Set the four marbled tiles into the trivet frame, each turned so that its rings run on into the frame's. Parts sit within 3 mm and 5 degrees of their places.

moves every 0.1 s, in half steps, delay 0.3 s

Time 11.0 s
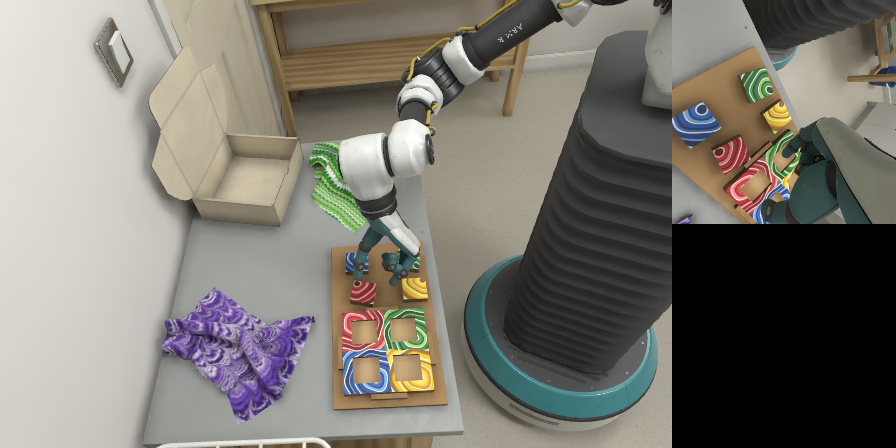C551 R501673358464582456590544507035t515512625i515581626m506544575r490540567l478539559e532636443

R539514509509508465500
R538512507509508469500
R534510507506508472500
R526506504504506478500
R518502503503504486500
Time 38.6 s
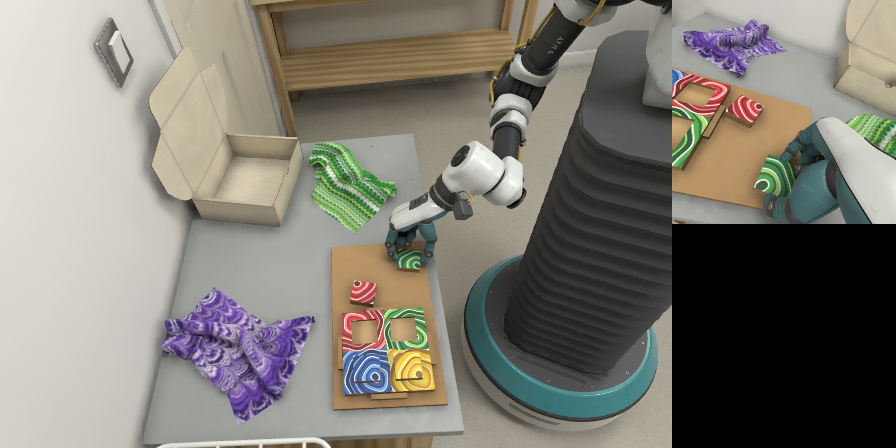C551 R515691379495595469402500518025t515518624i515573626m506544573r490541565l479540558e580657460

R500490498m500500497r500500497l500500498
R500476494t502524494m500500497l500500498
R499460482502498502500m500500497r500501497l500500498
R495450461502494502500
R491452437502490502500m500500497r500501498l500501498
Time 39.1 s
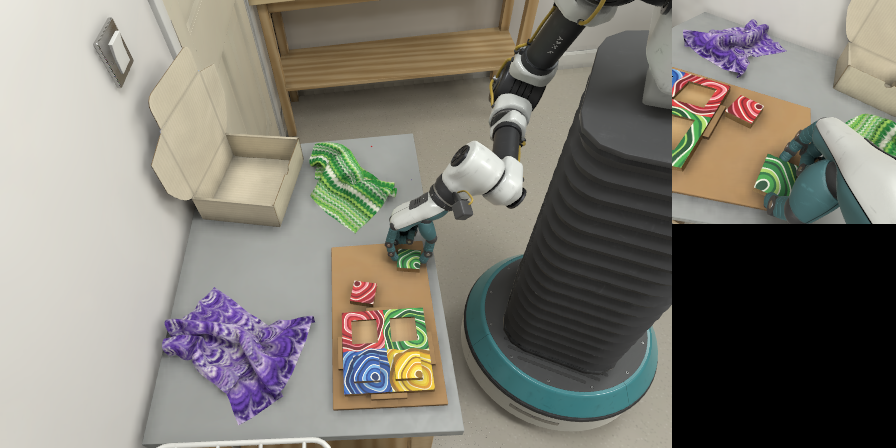C551 R515691379495595469402500518024t515519624i516573626m506544568r490540560l479540554e580657460

R487464415504488502500
R484480402506486502500
R484494398504484502500m500501499r499501499
R486508407504484504500
R488518425502488504500
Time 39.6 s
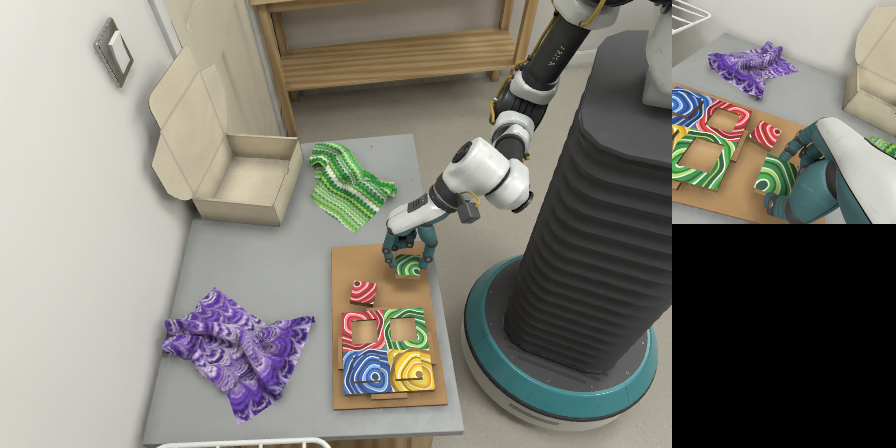C551 R512679364495596471401498511024t515519624i516573626m506544563r490541557l478541551e579663437

R492522445500492502500
R496520470500496502500
R499514488500498502500
R502506498
hold
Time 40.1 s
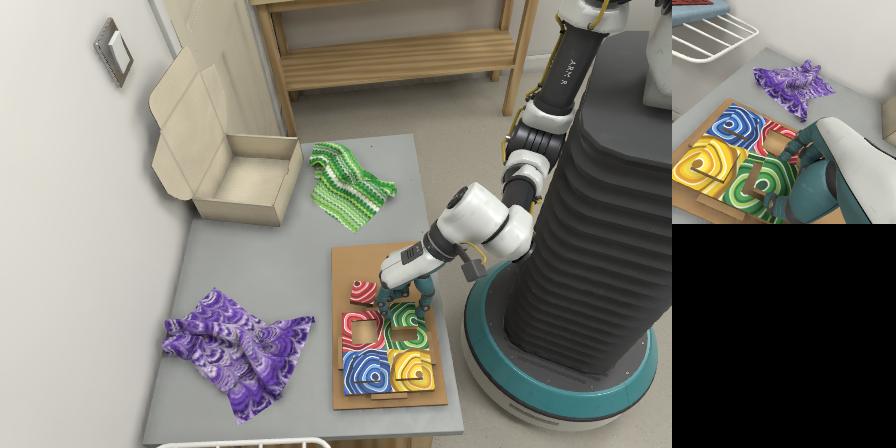C551 R508684343496596473400496499025t515519624i516573626m506545563r490542556l478541551e580663419

hold
R502496500
hold
hold
R502496502t503524494r500501499
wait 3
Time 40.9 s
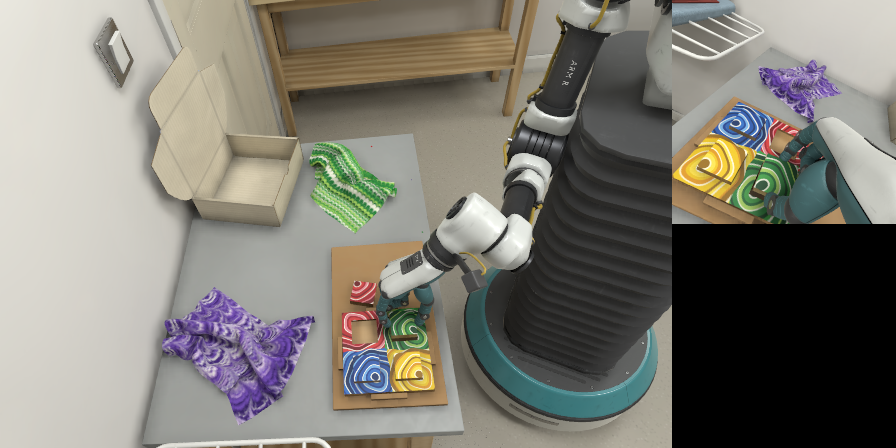C551 R508685343496596473400495499025t515519624i516573626m506545563r490542556l478541551e580663419

R502504500506502502500
R502510498508504505500
R504510498506502504500
R502506500
R502502500
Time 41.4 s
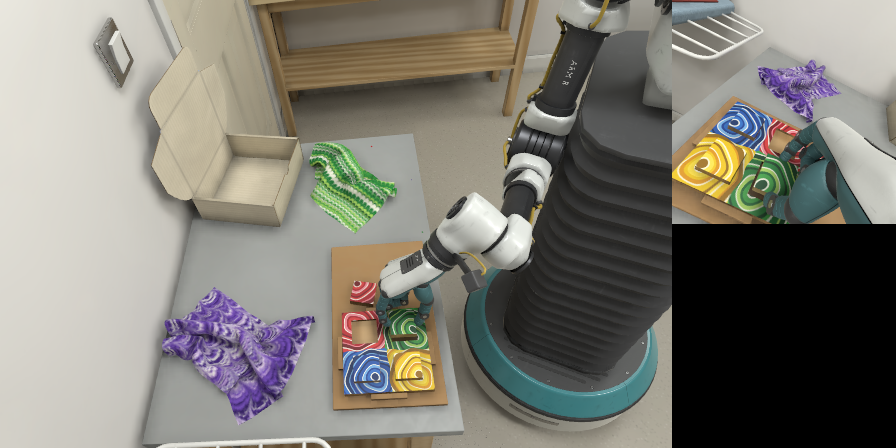C551 R508686343494597476400494499025t516519624i516573626m506545563r490543556l478541551e581663418

R504498498
R506496495
R507496493
R504500496494500496500
R502502500491500491500
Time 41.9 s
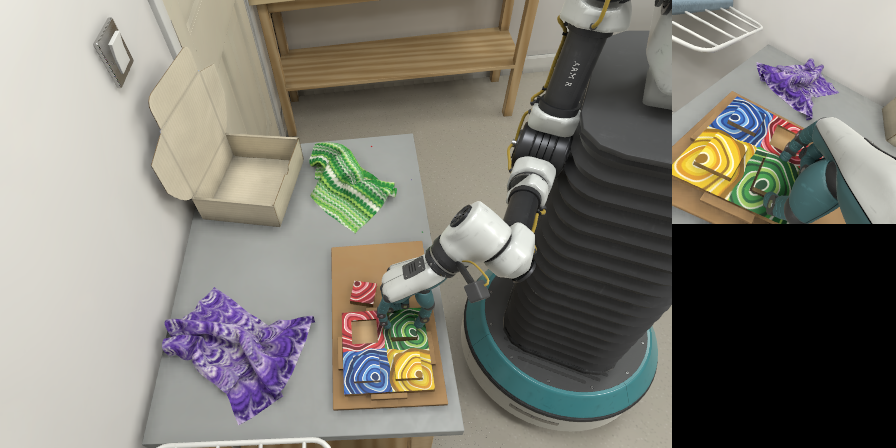C551 R508688343493597477400493500025t516519624i516573626m506545563r490543556l478541551e582663418

R500502504489500489500
R498500506491500491500
R500500504494500496500
R500498502498500498500
hold
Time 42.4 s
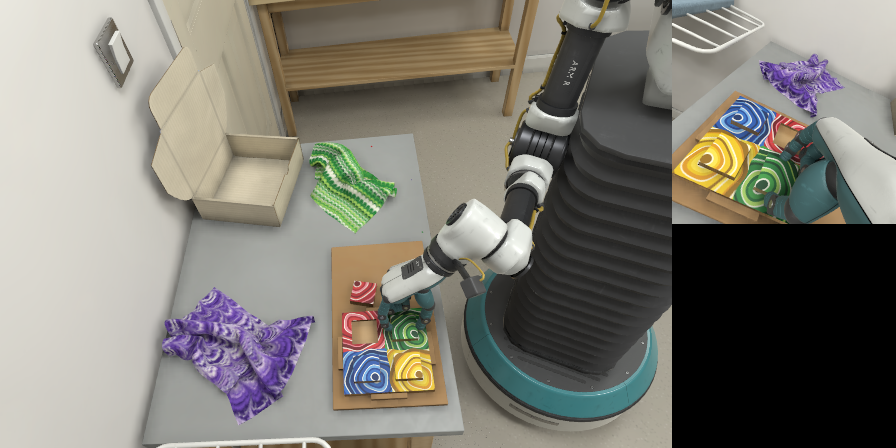C551 R509689342499596471400499500024t516520624i516573626m506545563r490543556l478541551e580663421

hold
R502496500
hold
Rt502518497i501482496
Rt501506499i500494499
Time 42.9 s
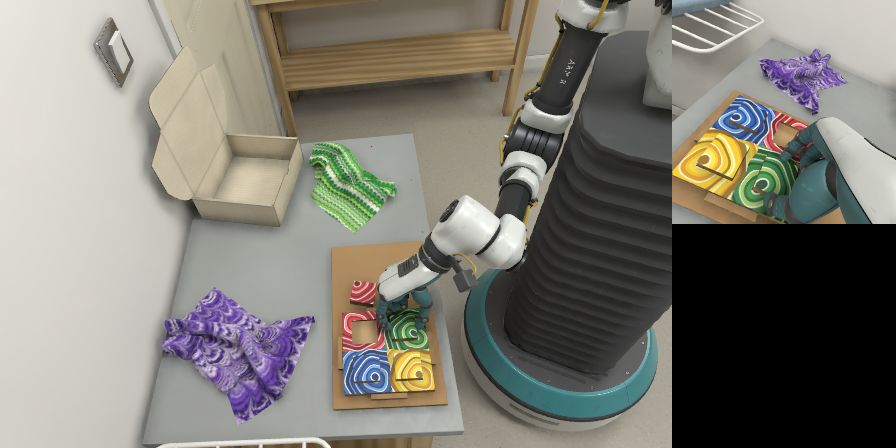C551 R508689343501595470400501500024t516520624i516573626m506545563r490543556l478541551e579663421

Rt500499500i500501500
Rt500497500i501503500
Rt500496500i501505500
Rt500494500i500507500m500499505r500498504l500500503
Rt499496500i499505500m500499506r500499504l500499503
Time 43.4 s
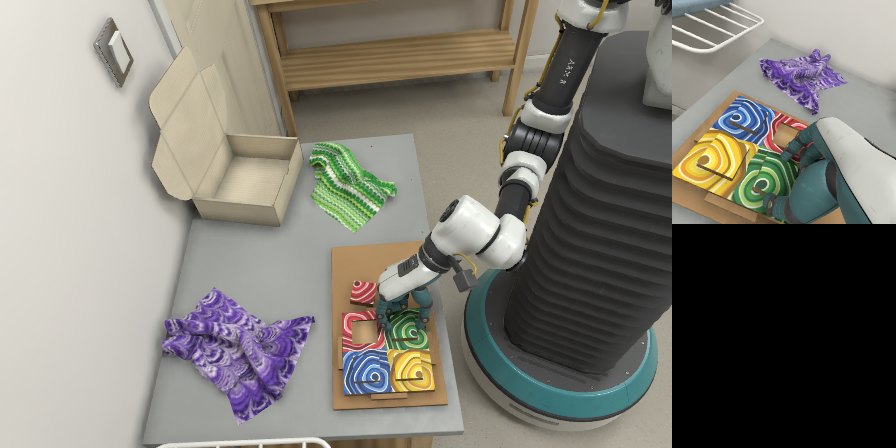C551 R508689343500595470400501500027t516518624i516575626m506545563r490543556l478541551e579663421

Rm500500506r500498507l501498506
Ri499500500m500500506
Rm500500505r500500503l500500503
Rm500500504r500500502l500500502
Rr500500502
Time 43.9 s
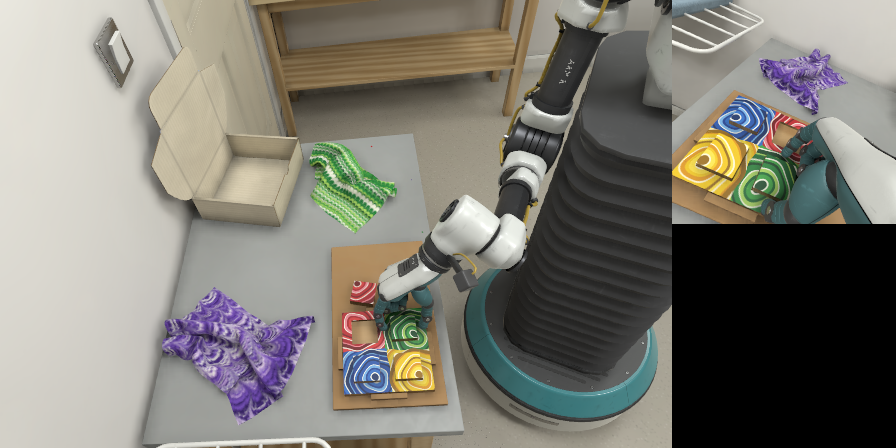C551 R508689343500595470400501500036t515512624i516582626m506544569r490540562l478540556e579663421

hold
R502494500r500500501l501500501
R500482502r500500501
R498468506500502500500
R486458521500506500500
R471454538498512502500
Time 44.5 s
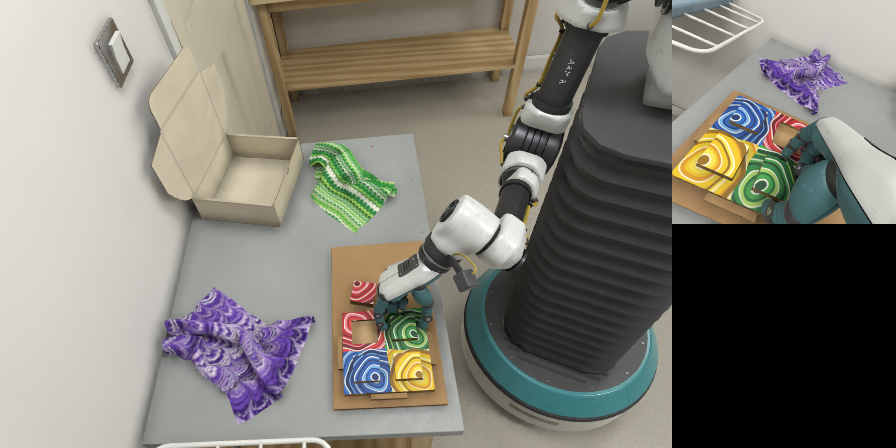C551 R508688343501595470400501500036t515512624i515582626m506544574r490540566l479539559e578663421

R453468556496518502500
R444488568496522502500
R449508562496522502500
R460518551498518502500
R477522532500510500500
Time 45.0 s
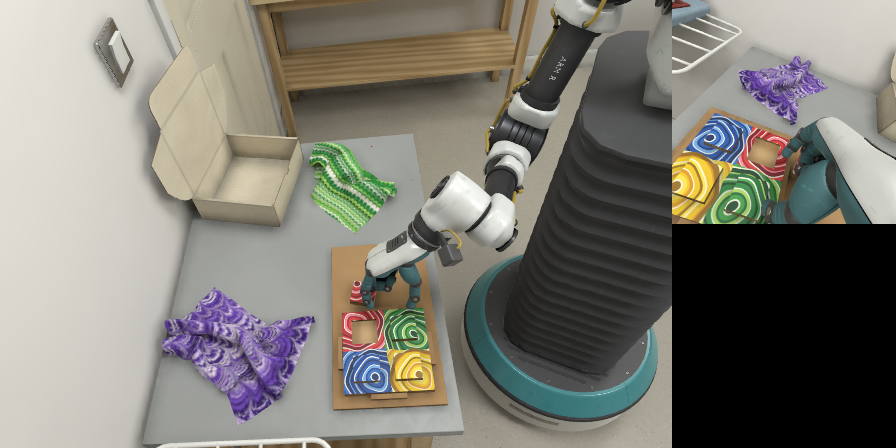C551 R500680353496595468401500511036t515512624i515582626m506544574r490540566l479539560e567660432

R491520515500504500500
R498510504
hold
hold
hold
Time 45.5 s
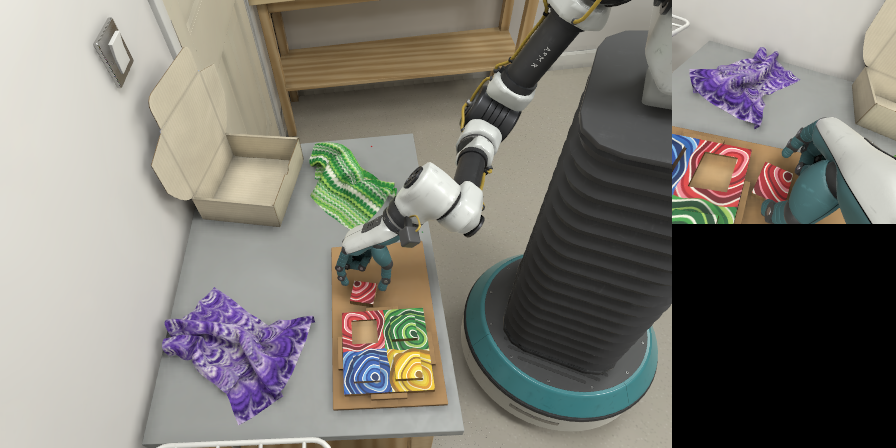C551 R492685362493594467402500522036t515512624i515582626m506544574r490540566l479539560e562658440

R502508498
R502518498
R504520498
R504518498
R502514500
R500508500
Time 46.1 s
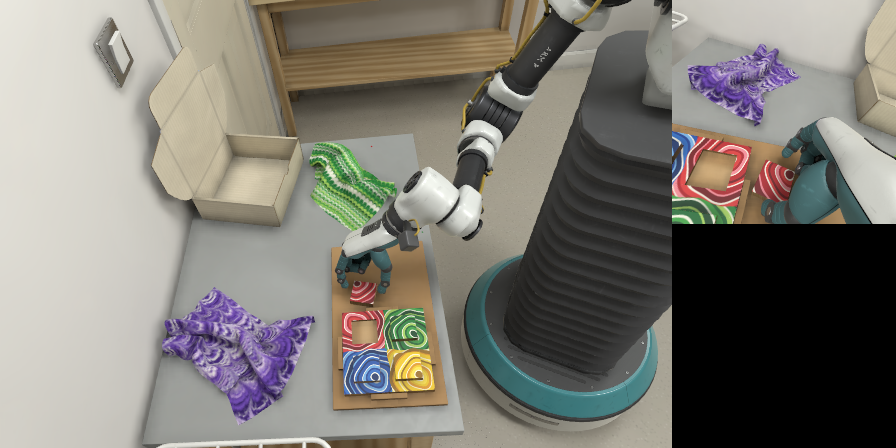C551 R492687362493594467402500522036t515512624i515582626m506544574r490540566l479539560e563658440

hold
R502500500
hold
hold
R502496498t500505500i500495500
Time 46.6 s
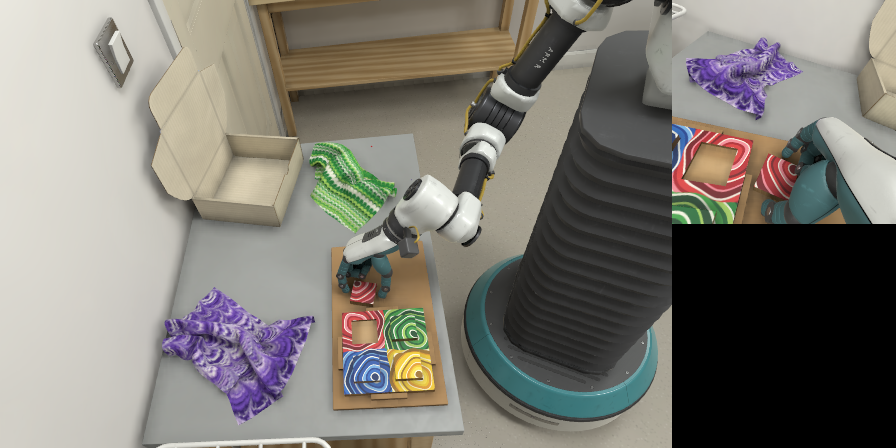C551 R492691362492594467402500522036t515512624i515582626m506544574r490540566l479539560e564659440

hold
Rt500505500i500495500
Rt500504500i500494500
Rt500504500i500494500
Rt500500499i500498500
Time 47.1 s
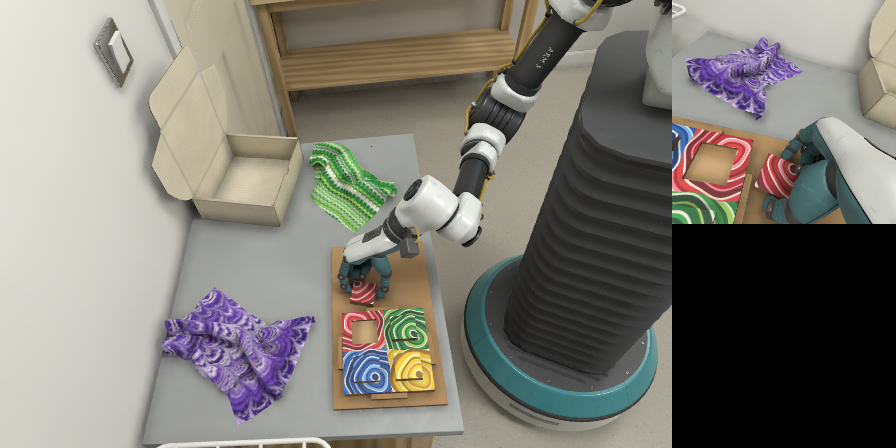C551 R492691362492594467402500522029t515516624i515577626m506544574r490540566l479539560e564659440

Rt501509499i501491498m500500499r500500499l500500499
Rt501518497i502482496m500500497r500500497l500500497
Rt502524495i503477494
Rm500500497r500500497l501500497
R502494498t502525494i503477493m500500497r500500497
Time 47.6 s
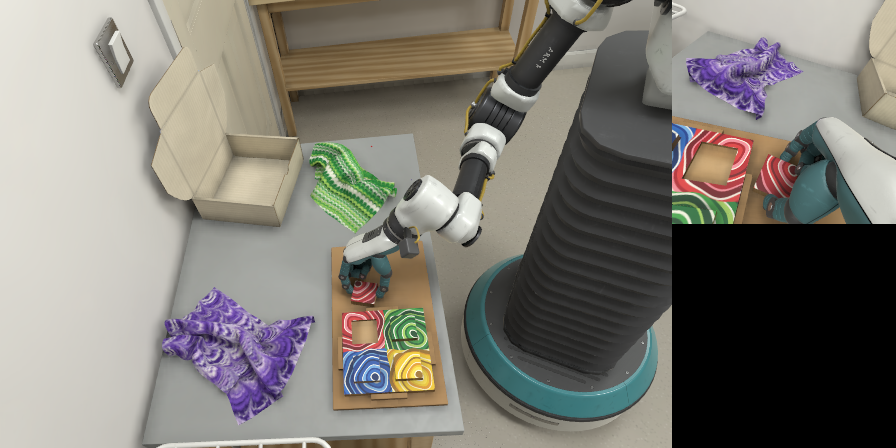C551 R492691362492594467402500522025t515518624i515573626m506544573r490540565l479539558e564659440

R502482498m500500497l501501498
R500470496m500500497r500500497l500500498
R499454486500494502500
R500444470502490502500i502477494m500500497r500501497l500500498
R499454444506482502500
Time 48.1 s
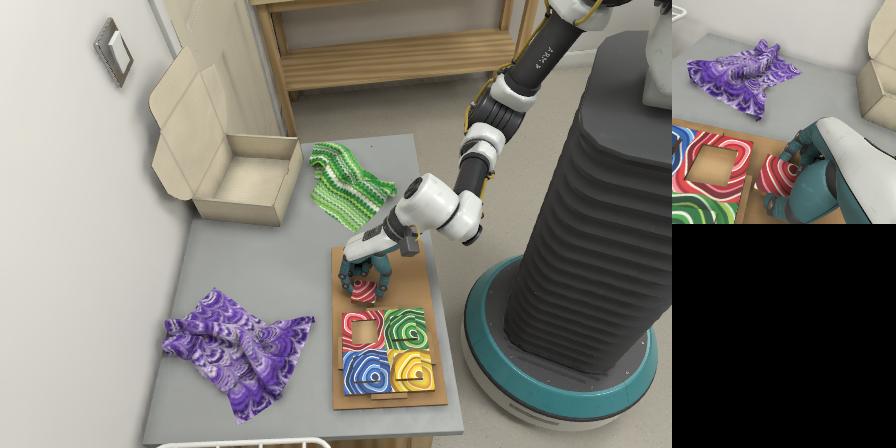C551 R492689362492594467402500522025t515519624i516572625m506544568r490540561l479540555e564659439

R498476424508474505500t502524494m500500497r500501498l500501498
R498500426506476504500
R499518444504480504500
R501524468502488502500i502476493m500501499r500501499l500501499
R501520488500494502500
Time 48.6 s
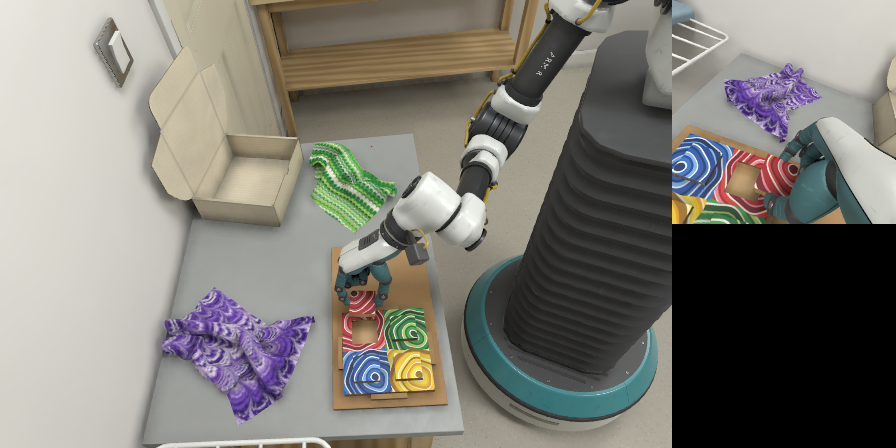C551 R491681347495595470400496504024t515519624i516573626m507544564r490541557l478541552e563659424

R502508496
Rr499501499
hold
hold
R502504500502498504500
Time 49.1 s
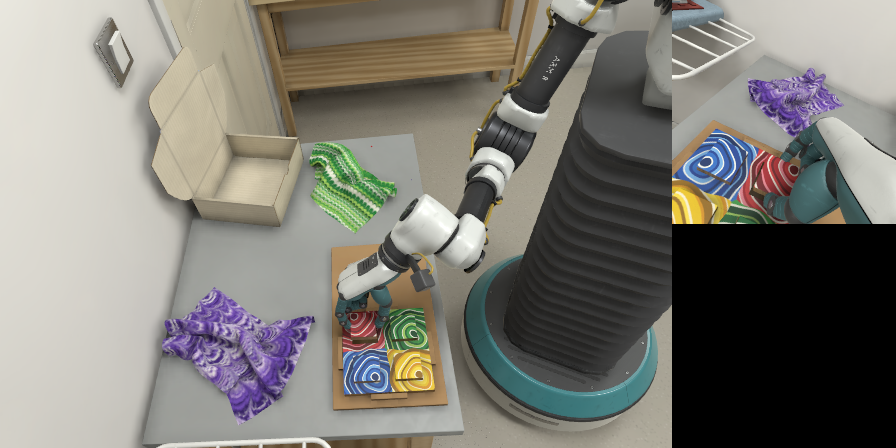C551 R491685342496595470400495498025t515519624i515573625m506545563r490542556l478542551e564659421

R502512500504496506500
R502512500502498504500
R502506500
hold
R504498498
R506496495
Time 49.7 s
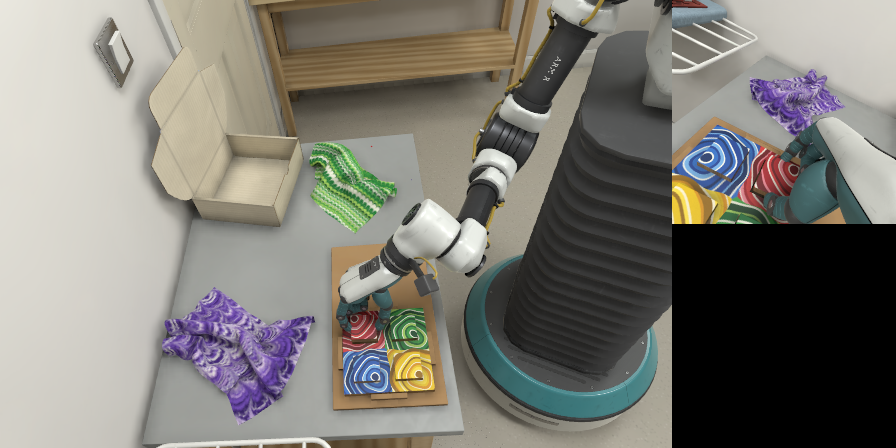C551 R491688342493596471400492496025t515519624i515573625m507545563r490543556l478542551e566660421

R509496493
R504500496496500496500
R502502502491500491500
R500502504489500489500
R498500504491500491500
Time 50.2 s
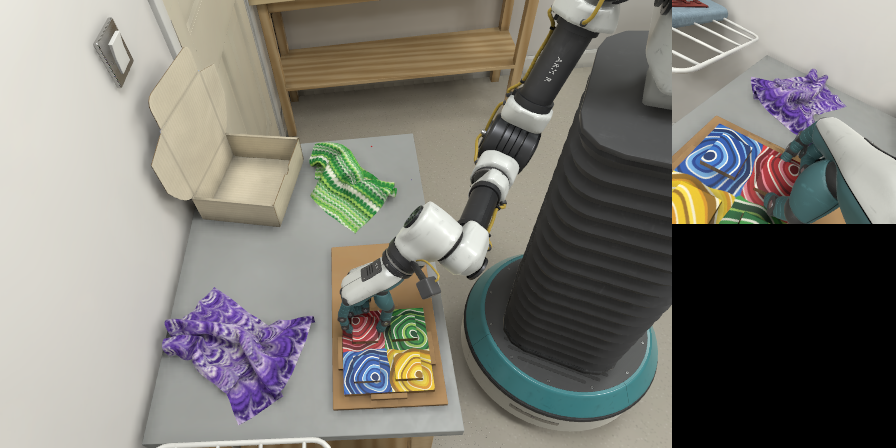C551 R492688341494596471400492497025t515519624i514573625m506545563r490543556l478542551e566660420

R500498504494500496500
hold
hold
hold
Rt501512498i502487498
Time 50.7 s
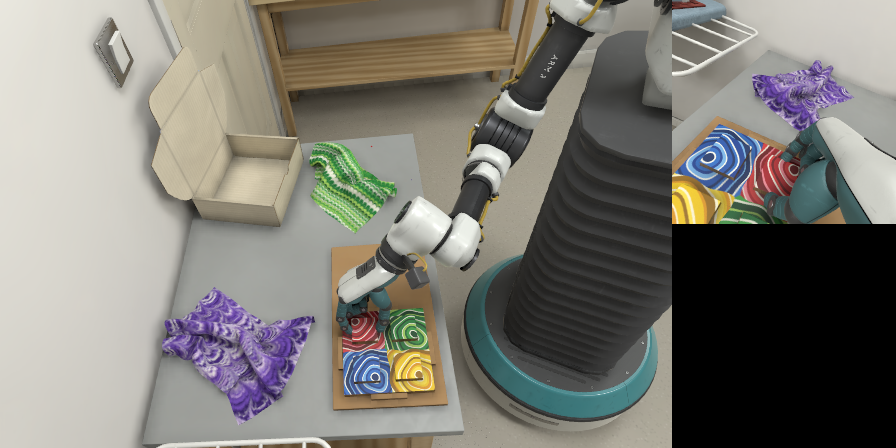C551 R491689342500593464400499497025t515519624i515573625m506545563r490543556l478542551e564659424

Rt500501500i500499500
Rt500498500i500502500
Rt500496500i500504500
Rt500493500i500507500m500499503r500499502l500499501
Rt500495500m500499507r500498506l501497503
Rm500498507r500499504l501498505
Ri500501500m500500506
Rm500500504r500499505l500500502
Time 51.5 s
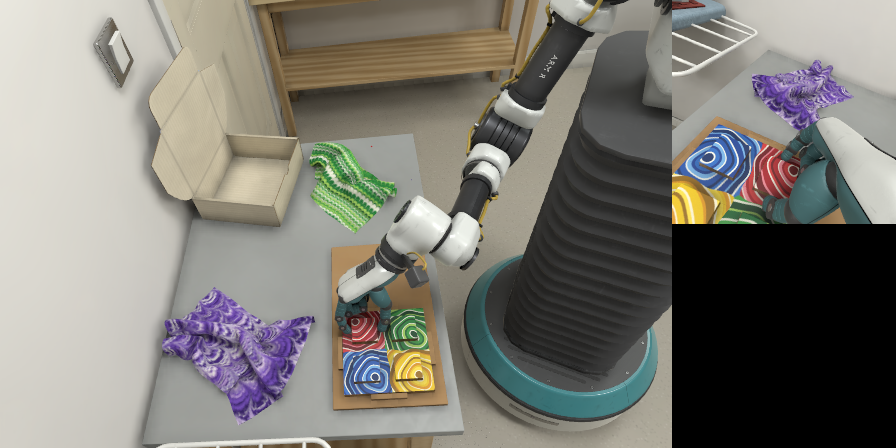C551 R491689342500593464400499497032t515514624i515578626m507545564r490542556l478541551e563659424

Rt500501500m500500503l500500502
Rr500500504
Rm500500501r500500502l501500502
hold
R502490502l501500502
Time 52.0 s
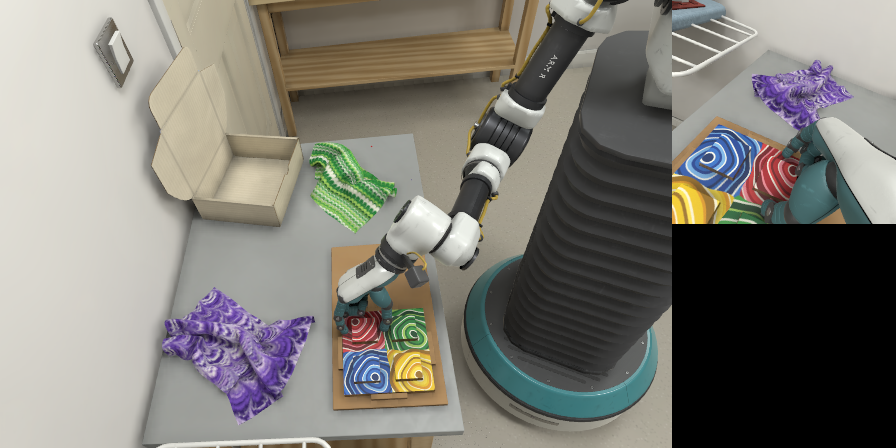C551 R491689342500593464400499497036t515512624i515582626m506543573r490540564l478539556e563659424

R502476502
R505460506l500500501
R511442513
R518430524
R525424534
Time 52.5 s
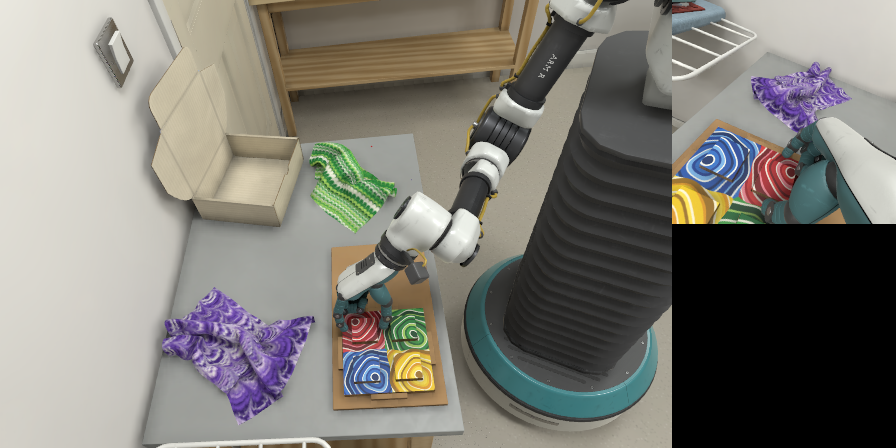C551 R491685343500593464400499497035t515512624i515582626m506543574r490540566l479539559e562659425

R527430540
R527440538
R524454530
R516468519
R509482511
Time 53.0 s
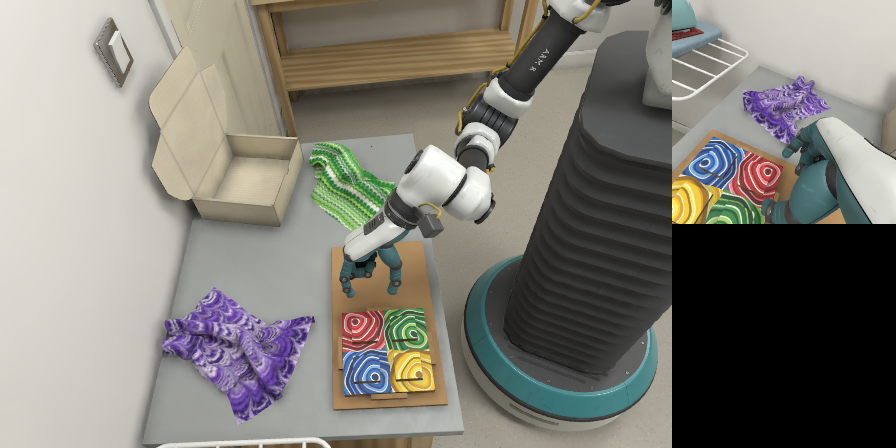C551 R497667352500593464400499497035t515512624i515582626m506543574r490540566l479539559e557656435

hold
hold
hold
hold
hold
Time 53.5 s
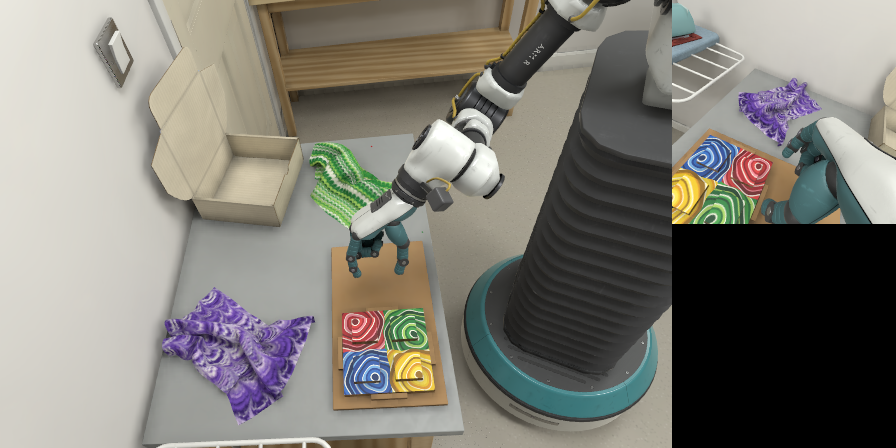C551 R499663355500593464400499497035t515512624i515582626m506543574r490540566l479539559e555654439

hold
hold
hold
hold
hold
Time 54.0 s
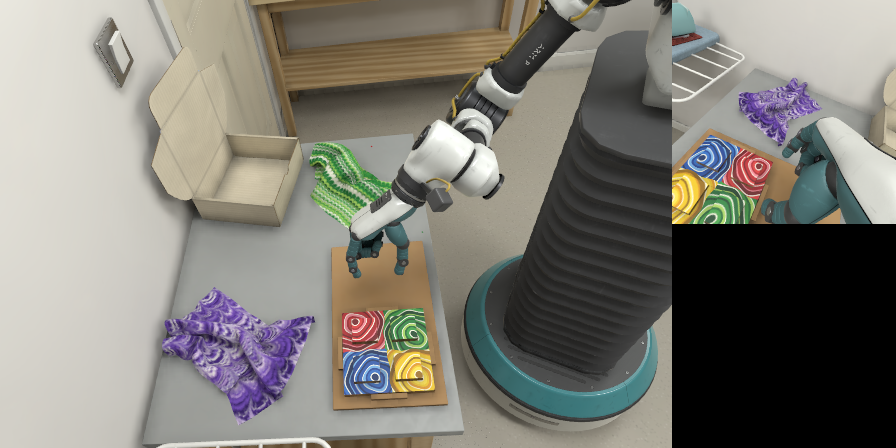C551 R499663355500593464400499497035t515512624i515582626m506543574r490540566l479539559e555654439

hold
hold
hold
hold
hold
